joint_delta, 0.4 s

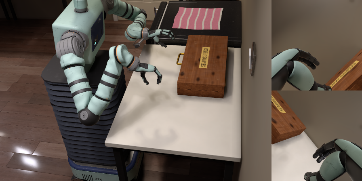R joints 26 44 3 143 86 -127 79, 421 -249 192, 18 3 -98, 97 14 18, 35, tips 12 16 104, 18 63 105, 3 63 105. L joints 36 49 -60 144 -3 -105 110, 436 130 166, 76 -4 -64, -64 3 -76, 52, tips 12 -7 105, 18 -72 105, 3 -72 105. Torso joints 241. Base. Camera 692 -1387 1087, -23 75 -62, 97 22 -10

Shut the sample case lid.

done
